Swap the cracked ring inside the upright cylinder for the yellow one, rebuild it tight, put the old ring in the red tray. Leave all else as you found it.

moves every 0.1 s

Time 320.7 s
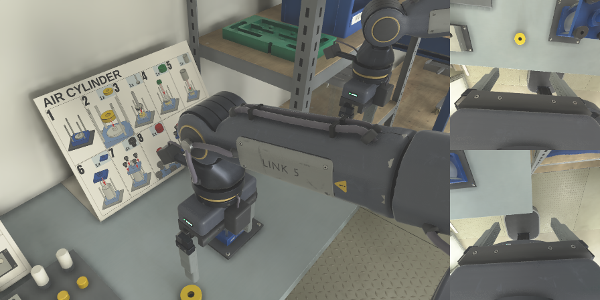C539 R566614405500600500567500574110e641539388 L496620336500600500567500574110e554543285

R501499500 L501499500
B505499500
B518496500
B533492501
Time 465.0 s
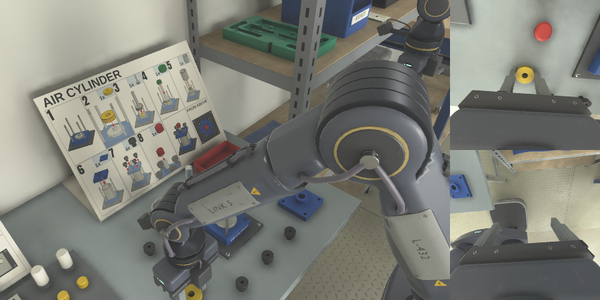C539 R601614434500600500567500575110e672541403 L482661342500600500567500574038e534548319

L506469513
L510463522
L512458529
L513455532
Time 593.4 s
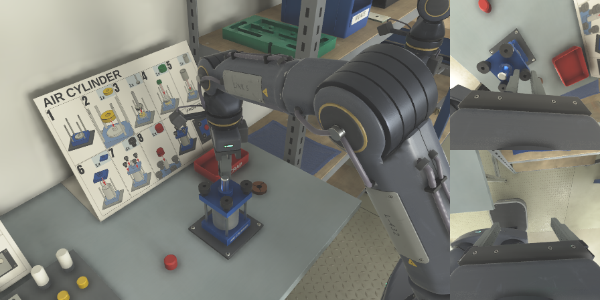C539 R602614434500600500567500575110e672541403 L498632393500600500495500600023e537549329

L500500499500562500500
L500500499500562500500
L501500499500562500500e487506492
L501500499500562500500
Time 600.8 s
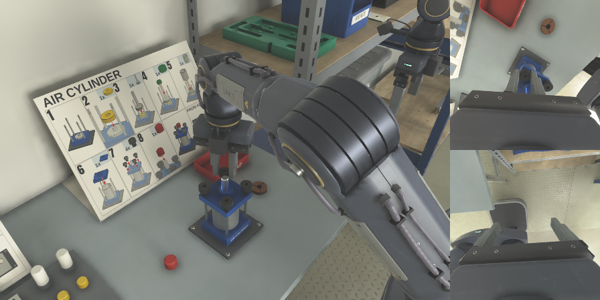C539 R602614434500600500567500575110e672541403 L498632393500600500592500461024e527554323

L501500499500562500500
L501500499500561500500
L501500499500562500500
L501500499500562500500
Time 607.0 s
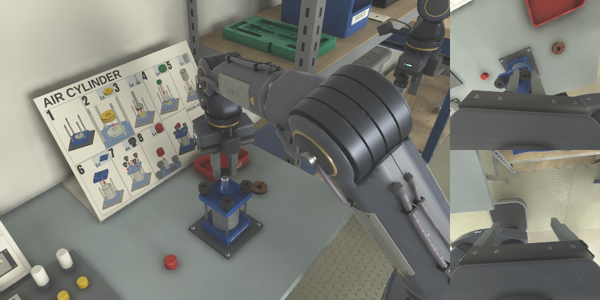C539 R602614434500600500567500575110e672541403 L498632393500600500596500527024e530552325

L501500500500561500500
L501500500500562500500
L501500500500564500500
L501500499500562500500
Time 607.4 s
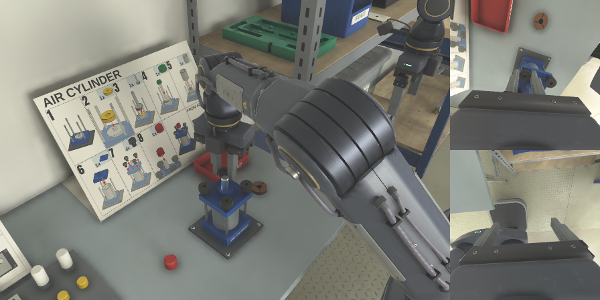C539 R602614434500600500567500575110e672541403 L498632393500600500581500442024e526555322

L501500499501562500500
L501500499500563500500e488510493
L501500499500563500500
L501500499500559500500
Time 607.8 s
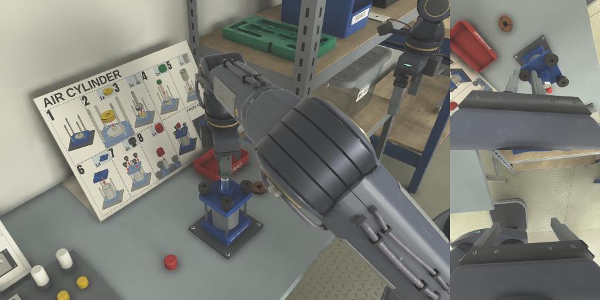C539 R602614434500600500567500575110e672541403 L498632393500600500504500400024e521559320

L500500499500537500500
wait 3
L501500499500501500514
L501500499500501500506
hold
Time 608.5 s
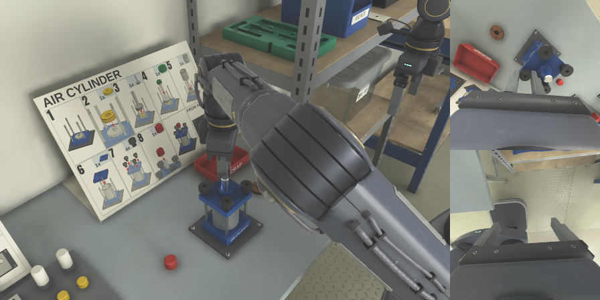C539 R602614434500600500567500575110e672541403 L498632393500600500484500401024e520560319

hold
hold
hold
hold
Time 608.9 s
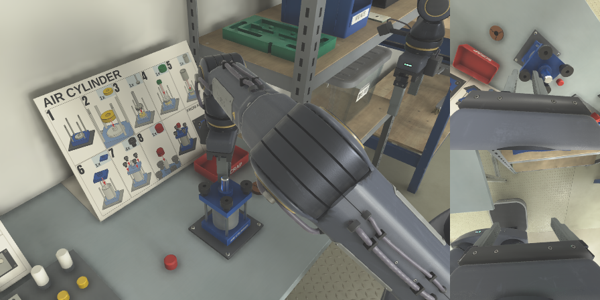C539 R602614434500600500567500575110e672541403 L498632393500600500483500401030e520560319

hold
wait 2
L501489500
L501479499500497500500
L505473496500484500500
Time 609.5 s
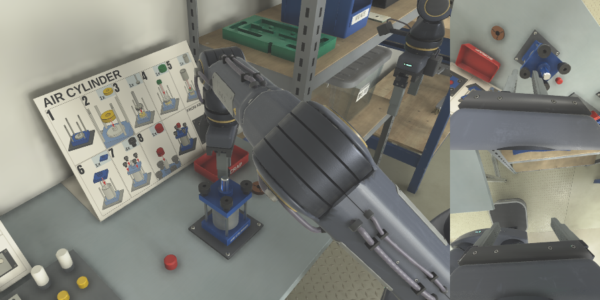C539 R602614434500600500567500575110e672541403 L498628393500600500484500401030e521559319

L508475492500468500500
L511484489500455500500
L514493488500446500500
L515498487500441500500
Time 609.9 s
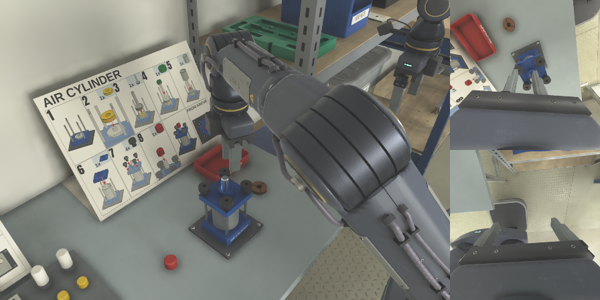C539 R602614434500600500567500575110e672541403 L502621389500600500544500410030e528552316

L514499487500441500500
L514501487500441500500
L514504488500444500500
L510513491500462500500
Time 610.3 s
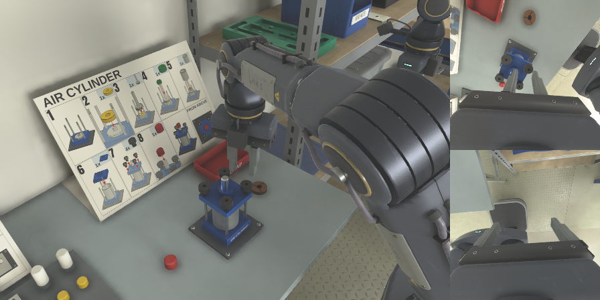C539 R602614434500600500567500575110e672541403 L508622384500600500596500472030e535547312

L505522495500480500500
L501523498500493499500
L501519499500498499470
L501510499
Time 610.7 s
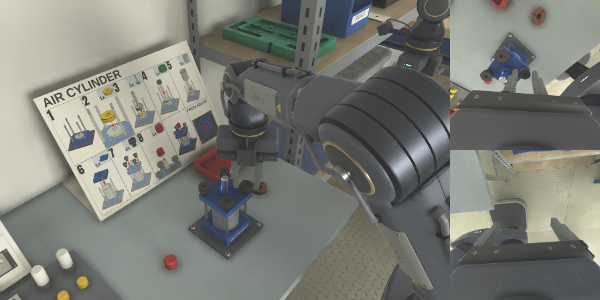C539 R602614434500600500567500575110e672541403 L509631383500600500600500491030e534548313

hold
hold
hold
hold
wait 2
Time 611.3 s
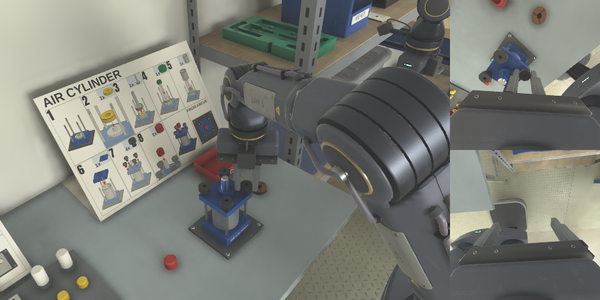C539 R602614434500600500567500575110e672541403 L509632383500600500600500490024e534548313

L501499499500524500500e494504497
L501499499500548500500
L501499500500560500500
L501499500500560500500
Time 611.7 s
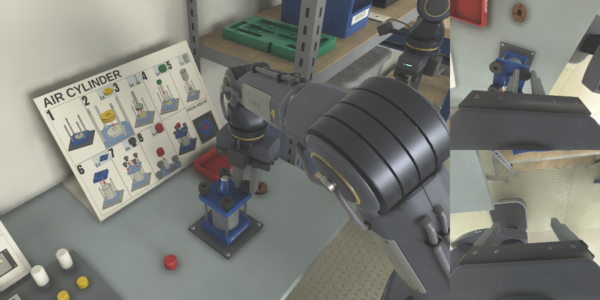C539 R602614434500600500567500575110e672541403 L509632383500600500580500440024e531550312

L501500500501561500500
L501500499501561500500
L500500499500560500500
L501500499500556500500
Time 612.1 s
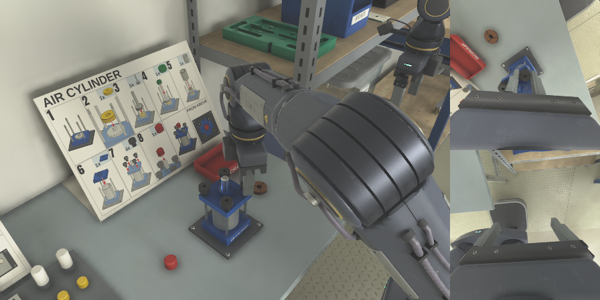C539 R602614434500600500567500575110e672541403 L509632383500600500505500400025e528552310

L501500499500536501500
L501499499500514501500
L500499499500504500500
hold
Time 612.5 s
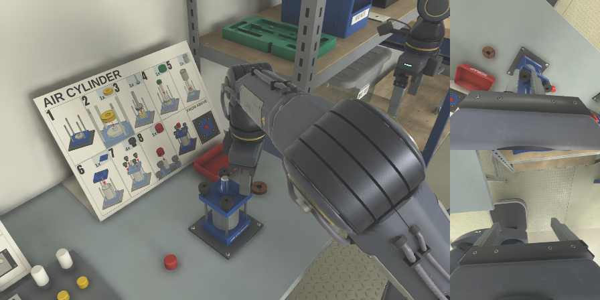C539 R602614434500600500567500575110e672541403 L509632383500600500474500403023e526553309

hold
L500499499500501500515
L500499499500501500507
hold
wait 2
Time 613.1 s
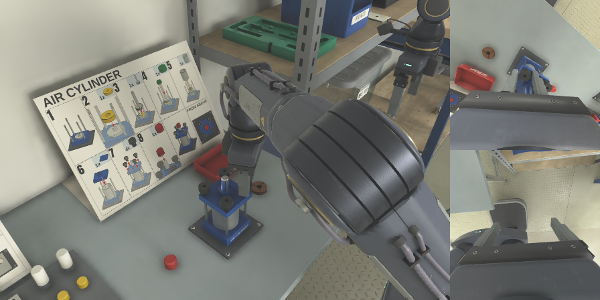C539 R602614434500600500567500575110e672541403 L509632383500600500474500404030e526553309

hold
hold
L501500500
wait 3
L501489499
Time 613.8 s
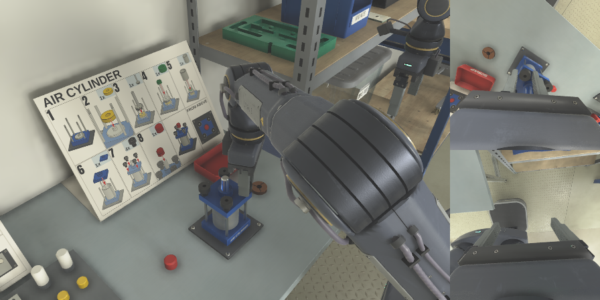C539 R602614434500600500567500575110e672541403 L509632383500600500473500404030e526553310

L500480498500498500500
L495474496501490500500
L488475491500480500510
L478484485500465500500
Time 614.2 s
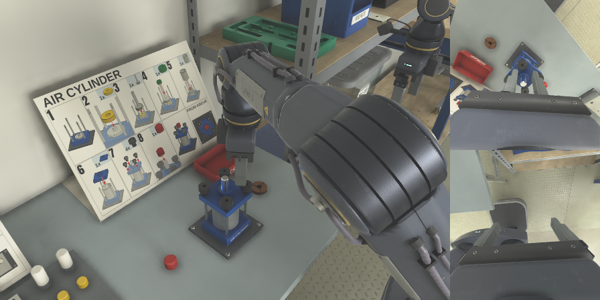C539 R602614434500600500567500575110e672541403 L505622381500600500493500400030e529551307

L472494481500453500500
L467500477500445500500e500499494
L466504477500443500500
L468511478500443500500
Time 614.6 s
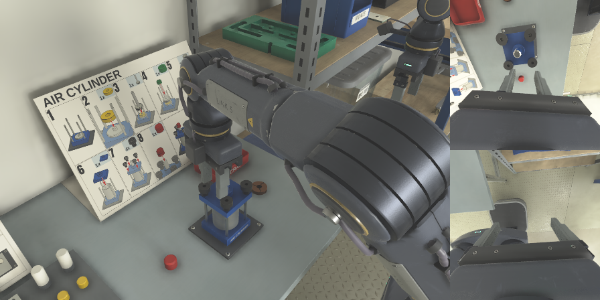C539 R602614434500600500567500575110e672541403 L491623372500600500567500425040e530550305

L471518480500443500500
L475525483500444500500
L476529484500443500500
L477532485499442500500
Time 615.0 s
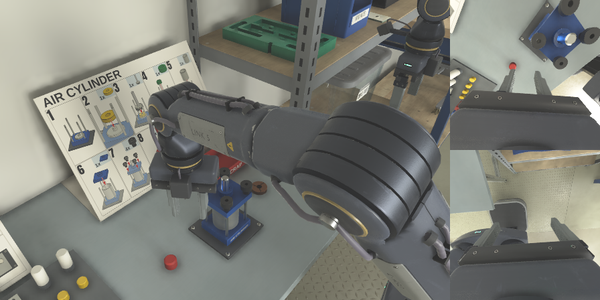C539 R602614434500600500567500575110e672541403 L480634365501600500600499499040e528552306

L478532485499442500500
L479532485500444501500
L481531486500450501500
L488528491500466500500
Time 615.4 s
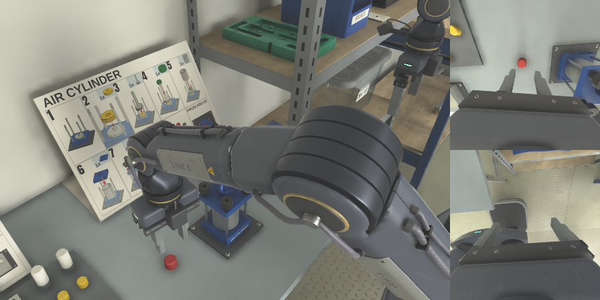C539 R602614434500600500567500575110e672541403 L471648359500600500573500568040e524555310

L494522495500483500500
L499512498500494501500
hold
hold
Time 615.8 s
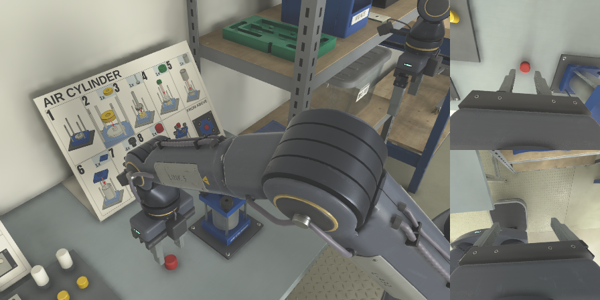C539 R602614434500600500567500575110e672541403 L471652359500600500567500575040e522557312

hold
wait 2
L500505500
L500511500
L500516500
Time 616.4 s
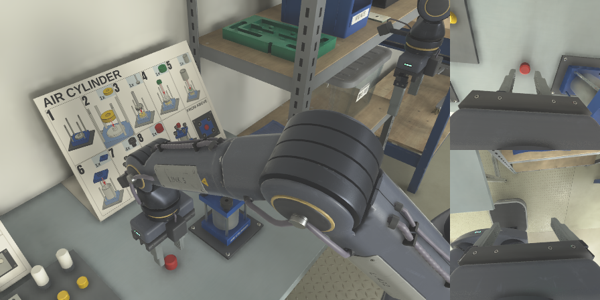C539 R602614434500600500567500575110e672541403 L470655359500600500567500574040e521558312

L500517500
L500517500
L500513500
L501507499
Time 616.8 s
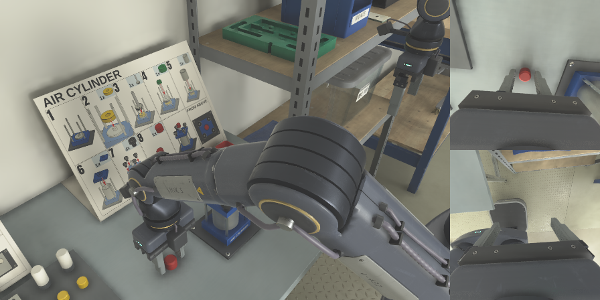C539 R602614434500600500567500575110e672541403 L470661359500600500567500574040e518560314

L501502499
hold
L500499500500500500460
L501499500
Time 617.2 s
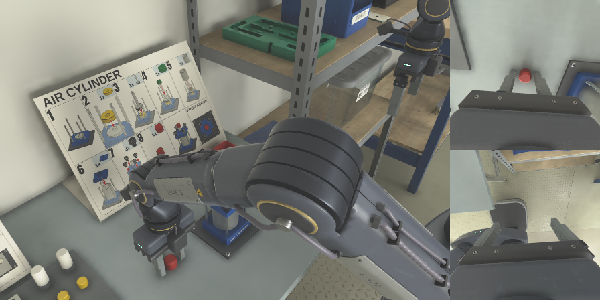C539 R602614434500600500567500575110e672541403 L470662359500600500567500574040e518561314

hold
hold
hold
hold
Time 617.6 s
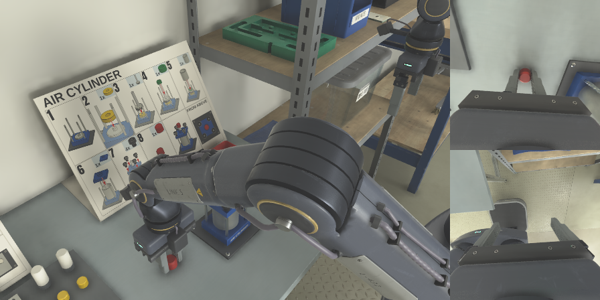C539 R602614434500600500567500575110e672541403 L470662359500600500567500574025e518561314

hold
hold
L502489501e502498495
L504477503
L510465507
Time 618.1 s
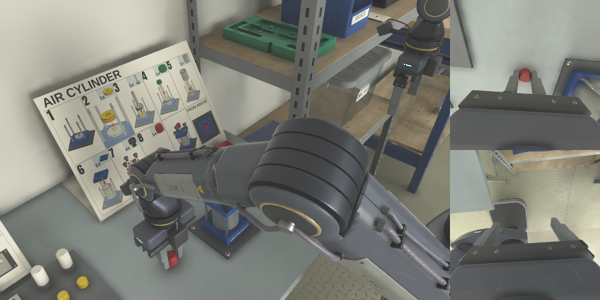C539 R601614434500600500567500575110e672541403 L471658360500600500567500574025e519559313

L517457513
L521451517
L522449518
L522451518
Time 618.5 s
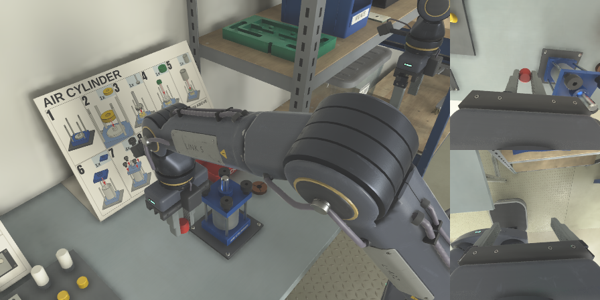C539 R602614434500600500567500575110e672541403 L478638366499600500567500574025e528552312

L523455518
L527462521
L531470525
L531481525
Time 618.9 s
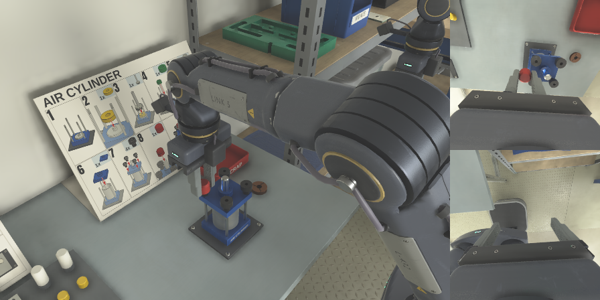C539 R602614434500600500567500575110e672541403 L490622375500600500567500574025e534548312

L527490522
L519500515
L512506509
L505506503
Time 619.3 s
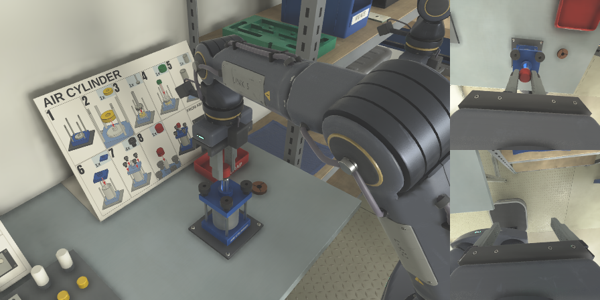C539 R602614434500600500567500575110e672541403 L498621382500600500567501574025e535547315

hold
hold
hold
hold
L501503499
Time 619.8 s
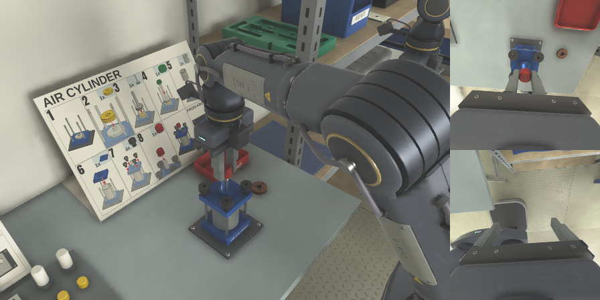C539 R602614434500600500567500575110e672541403 L498622383500600500567500574025e535547315

L501508499
L500510499
L500510499
L501511499
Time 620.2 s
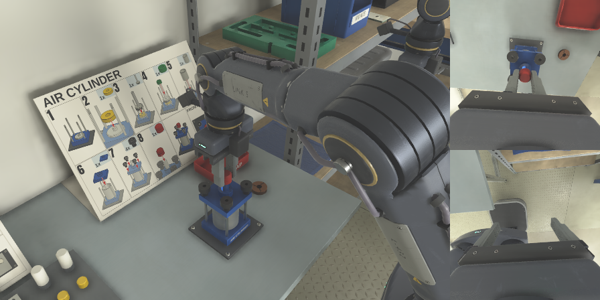C539 R602614434500600500567500575110e672541403 L498626383500600500567500574025e535548316

L501509499
L501508499
hold
hold
L501503499
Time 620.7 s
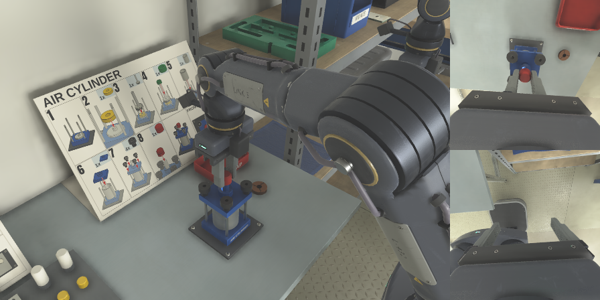C539 R602614434500600500567500575110e672541403 L498626383499600500567500574025e534548316

L501498499
L501492499
L501487499
L501485499501500500500
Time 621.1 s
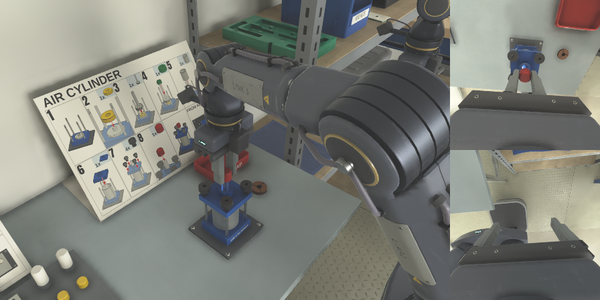C539 R602614434500600500567500575110e672541403 L498623383500600500567500574025e535547316

L501488499
L501491499
L501494500
hold
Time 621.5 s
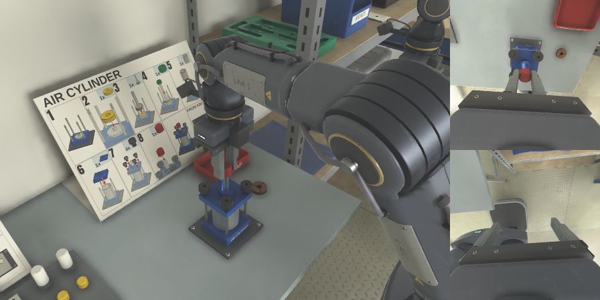C539 R602614434500600500567500575110e672541403 L498621382500600500567500574025e536547315

hold
hold
L500503499
L500509499
L501513499
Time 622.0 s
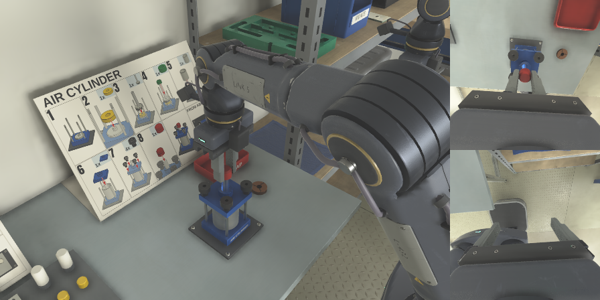C539 R602614434500600500567500575110e672541403 L498623383500600500567500574025e535547315

L501512499
L501506499
L501502499
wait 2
L500500499500500500515
hold
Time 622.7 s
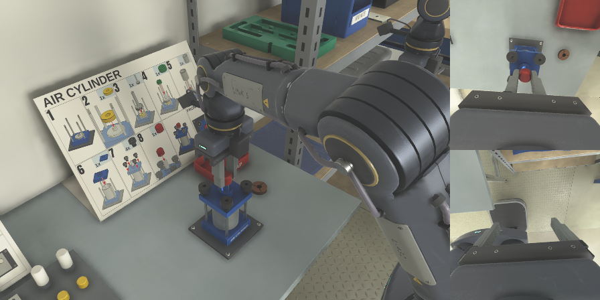C539 R602614434500600500567500575110e672541403 L498626383500600500567500574025e535547316

hold
hold
hold
hold
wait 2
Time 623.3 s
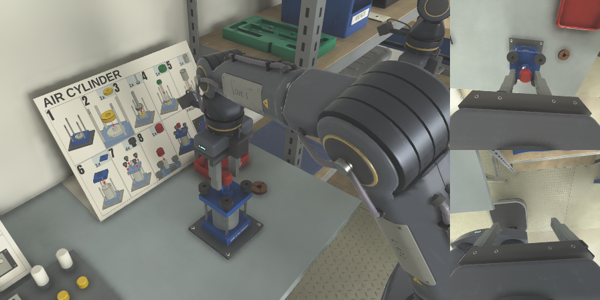C539 R602614434500600500567500575110e672541403 L498626382500600500567500574040e535548316

L502489501
L504480504
L509479512
L515486520500500500513
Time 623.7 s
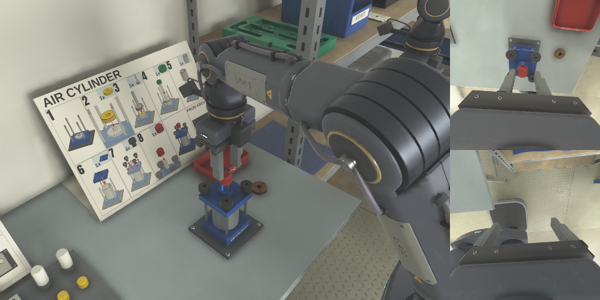C539 R602614434500600500567500575110e672541403 L500620385500600500567500575040e536547317

L520496528
L524506533
L523520533
L521532530
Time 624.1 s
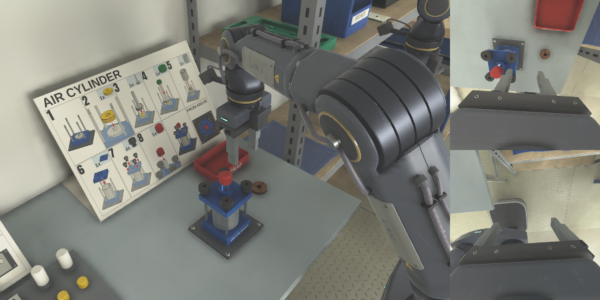C539 R602614434500600500567500575110e672541403 L509623398500600500567500574053e536549326

L518543526e491514526
L516548522
L515550520
L515548519
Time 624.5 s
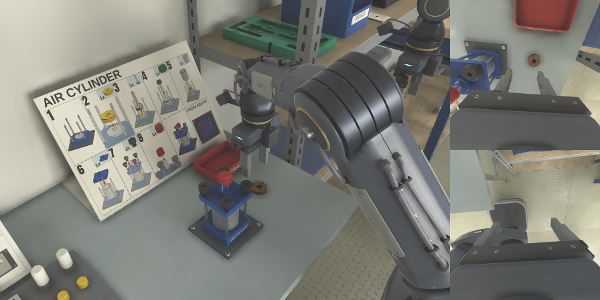C539 R602614434500600500567500575110e672541403 L516643408500600500567500575053e532555337

L510536514
L507526509
L504512504
L502504501
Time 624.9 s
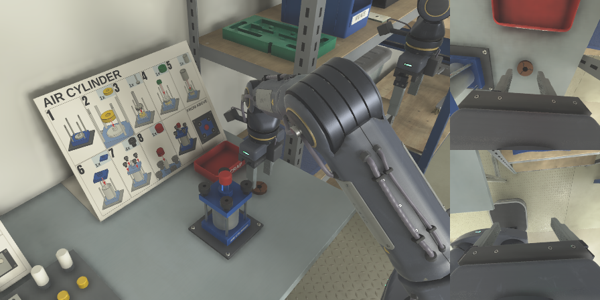C539 R602614434500600500567500575110e672541403 L519655413500600500567500574053e531560344

hold
hold
hold
L500506499
L500514499
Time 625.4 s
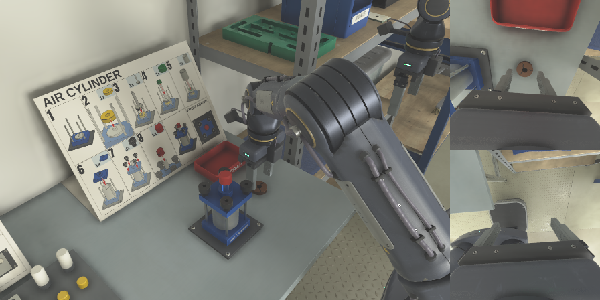C539 R602614434500600500567500575110e672541403 L519656413500600500567500574053e531560344

L500518499
L500516499
L500509499
hold
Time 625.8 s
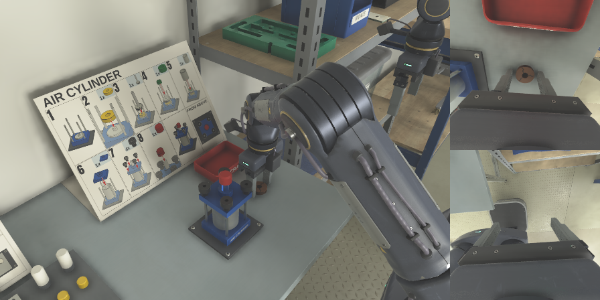C539 R602614434500600500567500575110e672541403 L519662413500600500567500574053e530562347

hold
L501499500500500500460
L501499500500500500460
L500499499500500500460
L500499499
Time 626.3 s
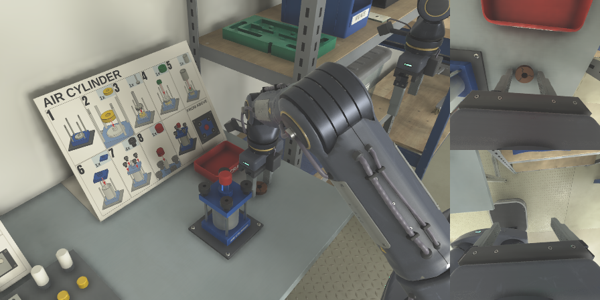C539 R602614434500600500567500575110e672541403 L519662413500600500567500574053e530562347

hold
L501499499500500500460
L500499499500500500490
L500499499500500500490
L500500499500500500490
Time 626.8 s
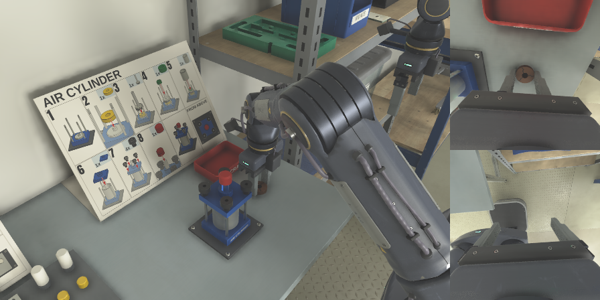C539 R602614434500600500567500575110e672541403 L519662413500600500567500575039e530562347

hold
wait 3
L500490500
L499481501
L493477506
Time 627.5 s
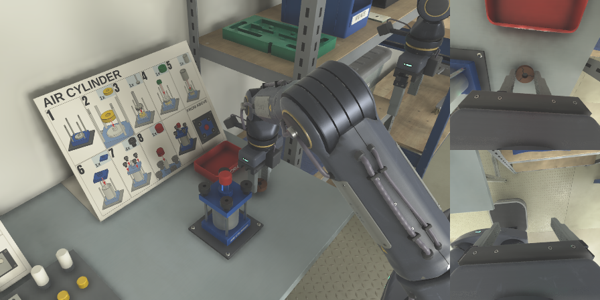C539 R602614434500600500567500575110e672541403 L519658413500600500567500574039e531561346

L485480513
L475484523
L467488530
L462491534
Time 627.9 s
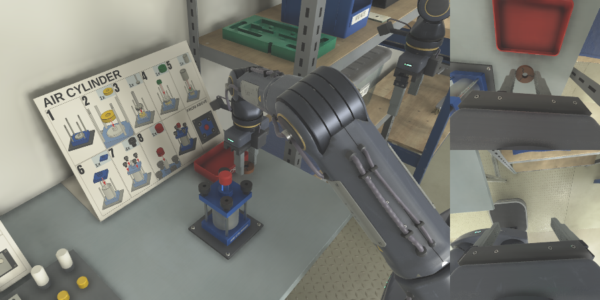C539 R602614434500600500567500575110e672541403 L509651423501600500567500574039e529567352

L463493533
L469494528
L479496519
L489497509
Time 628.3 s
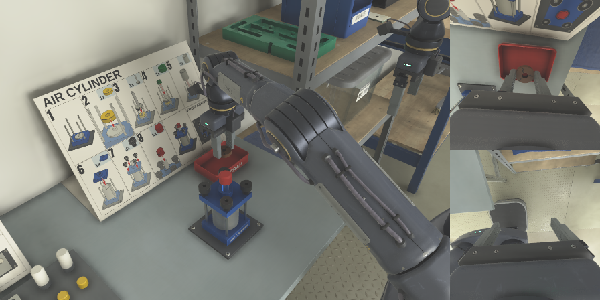C539 R602614434500600500567500575110e672541403 L496649434501600500567500575039e528581363

hold
hold
hold
hold
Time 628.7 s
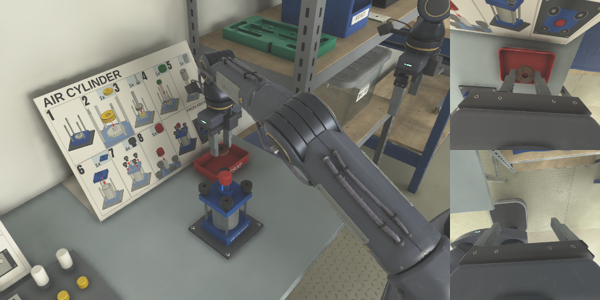C539 R602614434500600500567500575110e672541403 L495649435500600500567500575039e528583364

L500507499
L500515499
L501522499
L501523499
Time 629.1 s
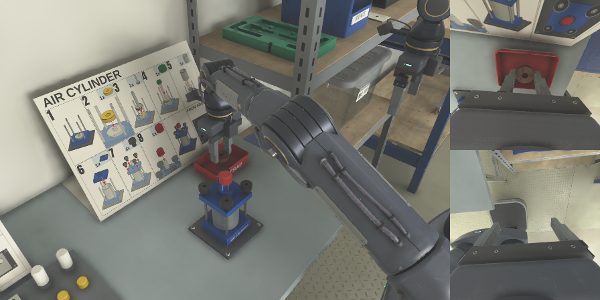C539 R602614434500600500567500575110e672541403 L495656435500600500567500575039e527584365

L501520499
L500513499
L500506499
hold
